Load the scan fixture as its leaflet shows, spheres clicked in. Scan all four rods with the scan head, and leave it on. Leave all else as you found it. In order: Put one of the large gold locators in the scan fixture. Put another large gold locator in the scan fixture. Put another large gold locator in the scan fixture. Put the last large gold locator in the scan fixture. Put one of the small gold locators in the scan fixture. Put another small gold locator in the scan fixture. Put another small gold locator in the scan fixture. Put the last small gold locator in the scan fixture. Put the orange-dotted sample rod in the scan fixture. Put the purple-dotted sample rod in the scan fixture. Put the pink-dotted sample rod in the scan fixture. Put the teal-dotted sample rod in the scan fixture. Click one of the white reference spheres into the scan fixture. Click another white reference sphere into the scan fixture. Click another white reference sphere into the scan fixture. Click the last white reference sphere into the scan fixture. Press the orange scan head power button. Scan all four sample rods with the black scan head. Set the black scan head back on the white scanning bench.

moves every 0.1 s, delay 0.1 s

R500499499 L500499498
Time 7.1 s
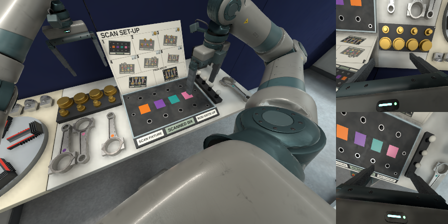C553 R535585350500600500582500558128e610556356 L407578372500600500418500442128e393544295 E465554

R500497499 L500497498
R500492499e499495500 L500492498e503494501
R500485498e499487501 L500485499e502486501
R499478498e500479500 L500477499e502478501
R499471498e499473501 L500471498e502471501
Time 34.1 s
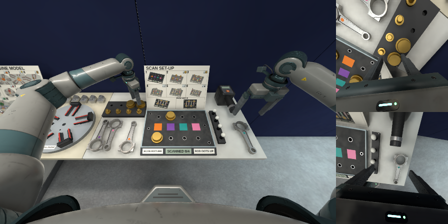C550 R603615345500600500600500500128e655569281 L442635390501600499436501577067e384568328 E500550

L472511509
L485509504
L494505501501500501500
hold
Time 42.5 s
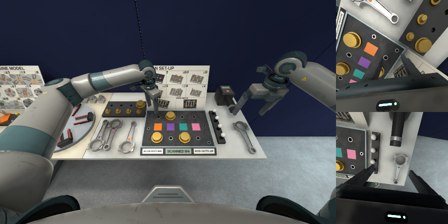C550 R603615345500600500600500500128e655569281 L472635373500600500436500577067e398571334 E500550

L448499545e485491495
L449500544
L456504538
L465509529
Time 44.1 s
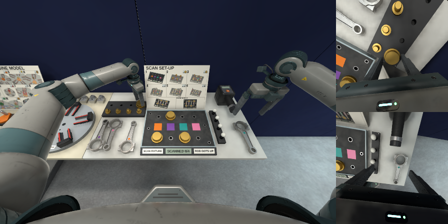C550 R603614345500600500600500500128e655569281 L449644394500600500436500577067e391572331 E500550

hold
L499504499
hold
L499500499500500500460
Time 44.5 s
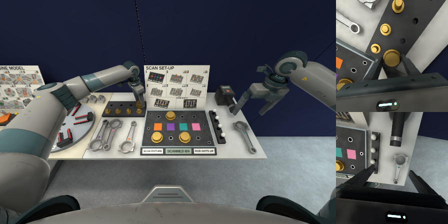C550 R603614345500600500600500500128e655569281 L449647394500600500436500577067e392574331 E500550

L499499499500500500460
L500499499500500500460
L500499499500500500490
L500497499500500499490
L499488499500500499490
L499476498
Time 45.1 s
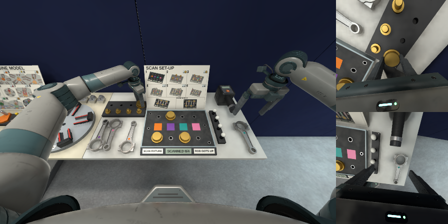C550 R603614345500600500600500500128e655569281 L449647394500600500436500577054e392574331 E500550

L500460493e495479502
L504452486
L515459474
L529475465
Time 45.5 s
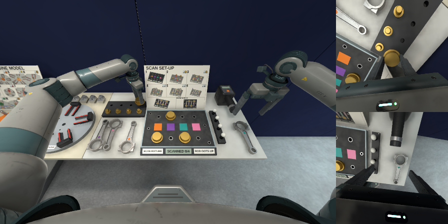C550 R603614345500600500600500500128e655569281 L449636392501600501436500577054e390569331 E500550

L545489464
L557496471
L565498478
L568499483e549502520
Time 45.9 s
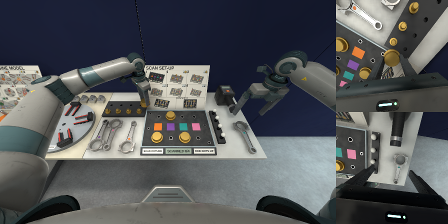C550 R603614345500600500600500500128e655569281 L464632382500600501436500577054e392567332 E500550

L569499485
L568498486
L568498486
L568498486
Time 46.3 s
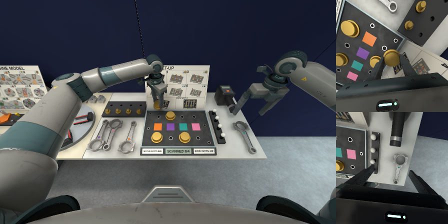C550 R603615345500600500600500500128e655569281 L486632378500600500436500577054e408568338 E500550

L568499486
L569498486
L568498486e563499506
L568498486e564498503
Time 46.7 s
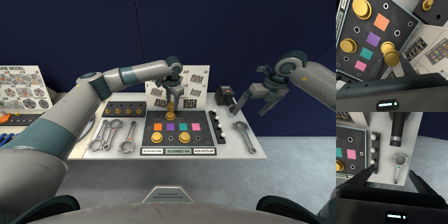C550 R603615345500600500600500500128e654569281 L508632374500600500436500577054e426569342 E500550

L568498486e565497500
L567500486e567498497
L563506487e565501494
L556513489
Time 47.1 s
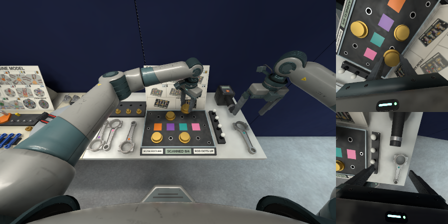C550 R603615345500600500600500500128e654569281 L530632370500600500436500577054e446569342 E500550

L539520491
L522523495
L507518497
L501510499
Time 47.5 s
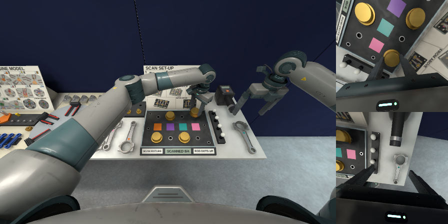C550 R602615345500600500600500500128e654569281 L542639367500600500436500577054e461571340 E500550

L499503499
hold
hold
hold
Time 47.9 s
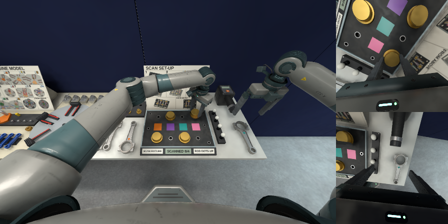C550 R603615345500600500600500500128e654569281 L543641367501600500436500577054e461573339 E500550

hold
L499504499
L499509499500500501500
L499513499
L499512499
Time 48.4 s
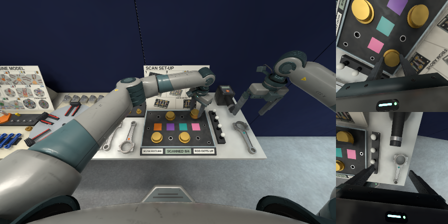C550 R603615345500600500600500500128e654569281 L543642367500600500436500577054e462574339 E500550

L499511499
L499509498
hold
hold
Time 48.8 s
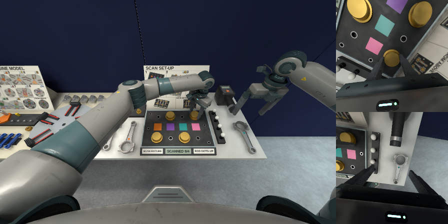C550 R603615345500600500600500500128e654569281 L542646368499600500436500577054e462576338 E500550

hold
hold
L500499499500500499514
L500499499500500499513
L499499499
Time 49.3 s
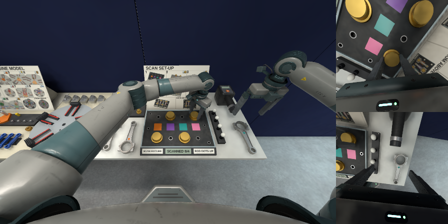C550 R603615345500600500600500500128e654569281 L543647367500600500436500577062e462576338 E500550

L498500499500500500500
L498493499
L498481499
L490469500
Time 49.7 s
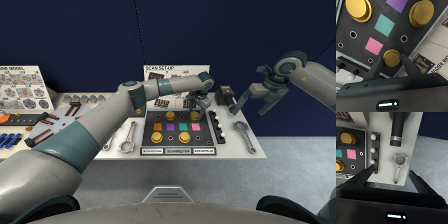C550 R603615345500600500600500500128e654569281 L543647367500600500436500577067e462576338 E500550

L475464502e477480509
L457468504
L441479505
L431490506499500500467
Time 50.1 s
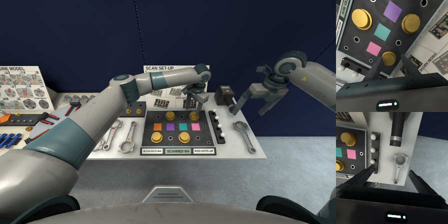C550 R602615345500600500600500500128e654569282 L534637369500600501436500577067e455571341 E500550

L427496506
L426498506e434500499
L426498506e434498496
L425498507
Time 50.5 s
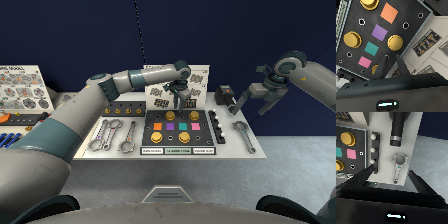C550 R603615345500600500600500500128e654569281 L512635371501600500436500577034e434571342 E500550

L425499507
L425499507
L426499506
L425499507
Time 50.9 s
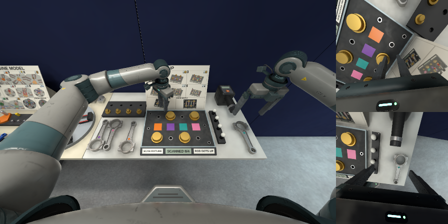C550 R603615345500600500600500500128e654569281 L488635373501600500436500577034e413570339 E500550

L426499507e445495480
L426500507
L428500506
L437504505
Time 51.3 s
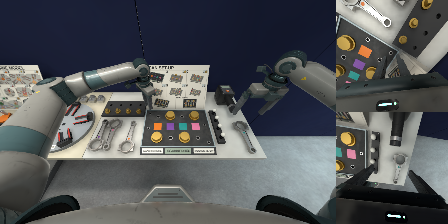C550 R603615345500600500600500500128e655569281 L465635376500600500436500577034e394569333 E500550

L451510504
L468512502
L482510501
hold
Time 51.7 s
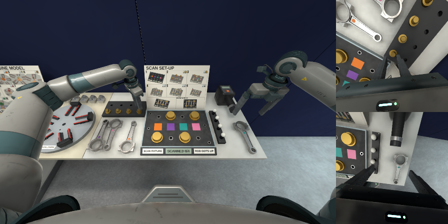C550 R603614345500600500600500500128e655569281 L450638377500600500436501577034e382570326 E500550

hold
hold
hold
L498506499
L498512499
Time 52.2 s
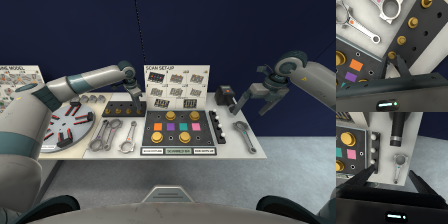C550 R603615345500600500600500500128e655569281 L449639378500600500436500577034e381570325 E500550

L498518499
L498519499
L499517499501500500500
L499514499
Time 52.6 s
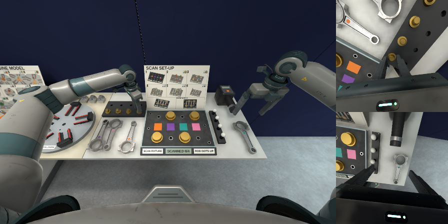C550 R603615345500600500600500500128e655569281 L448644378500600500436500577034e381573325 E500550

hold
hold
hold
L499500499500500500466
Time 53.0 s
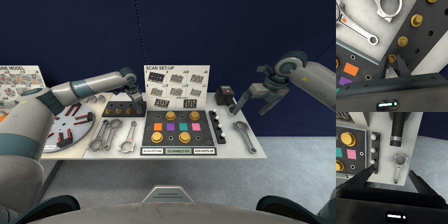C550 R603615345500600500600500500128e655569281 L448647378500600500436500577034e381575324 E500550

hold
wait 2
L499498499
L499488499
L501476499e501486504
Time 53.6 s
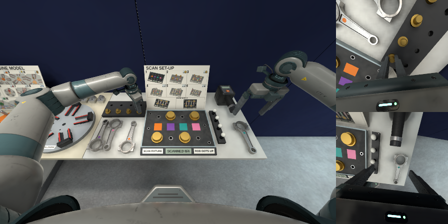C550 R603615345500600500600500500128e655569281 L448647378500600500436500577020e381575324 E500550

L507461497
L517455494
L534462488
L550475484
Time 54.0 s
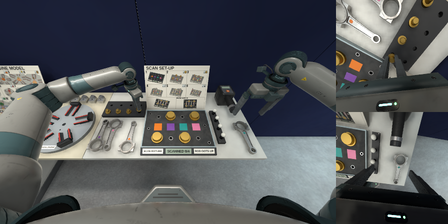C550 R603615345500600500600500500128e655569281 L450638377500600501436499577020e382570326 E500550

L562488481
L565496480e546501523
L562505481
L555514482
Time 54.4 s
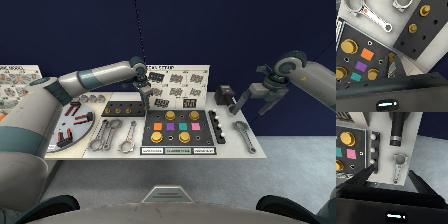C550 R603615345500600500600500500128e655569281 L467632372499600500436499577020e392568332 E500550

L539522487
L522525492
L508519496
L502511498
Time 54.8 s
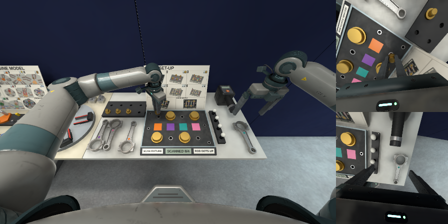C550 R603615345500600500600500500128e654569281 L482638368499600500436499577020e403572336 E500550

L500504499
hold
hold
hold
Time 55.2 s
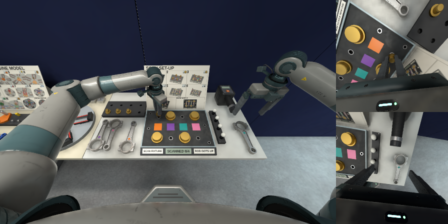C550 R603615345500600500600500500128e655569281 L483641367500600500436500577020e404574336 E500550

hold
L498504498
L498509498
L498513498
L498514499
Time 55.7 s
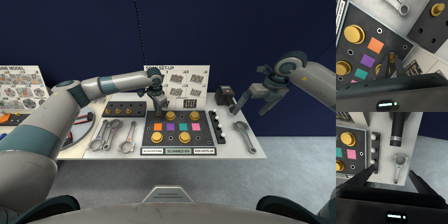C550 R603615345500600500600500500128e655569281 L483642367500600500436500577020e404575336 E500550

L498512499
L499510499
hold
hold
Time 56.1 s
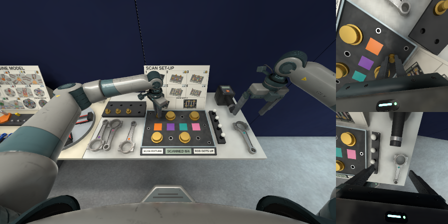C550 R603615345500600500600500500128e655569281 L482646367500600500436500577020e404577335 E500550

hold
L499500499
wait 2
L499499499500500500515
L499499499500500500514
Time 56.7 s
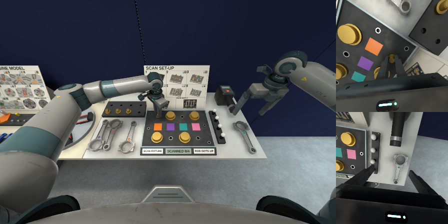C550 R603615345500600500600500500128e655569281 L483647367500600500436500577020e404578335 E500550

hold
hold
L500493499
L499483499
L493472500
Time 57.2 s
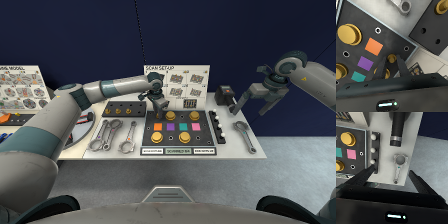C550 R603615345500600500600500500128e655569281 L482647367500600500436500577034e404577335 E500550

L480465503
L463467506
L448477509e461483487
L438488511e456488482
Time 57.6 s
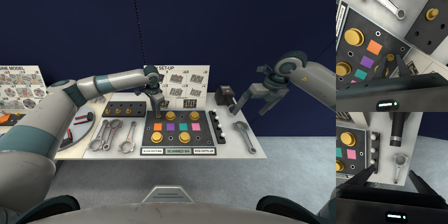C550 R603615345500600500600500500128e654569281 L478638368500600500436500577034e399572334 E500550

L433496512e455490479
L432499512e457494477
L431499512
L433499512
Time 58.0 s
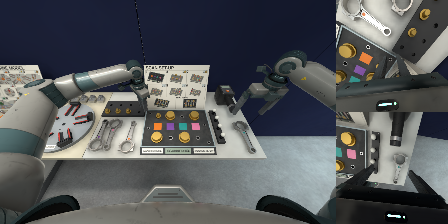C550 R603615345500600500600500500128e655569281 L458635372500600500436500577034e385569328 E500550

L435501512
L444504510
L456510507
L471512504
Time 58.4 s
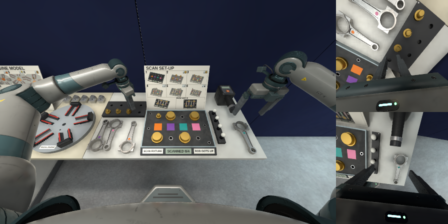C550 R603615345500600500600500500128e655569281 L438636376500600500436500577034e373568320 E500550

hold
L494504501
L498501500
hold
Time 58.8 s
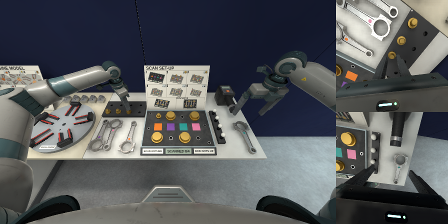C550 R603615345500600500600500500128e655569281 L430639378500600500436500577034e370569317 E500550

hold
hold
L500505499
L501512499
L501517498
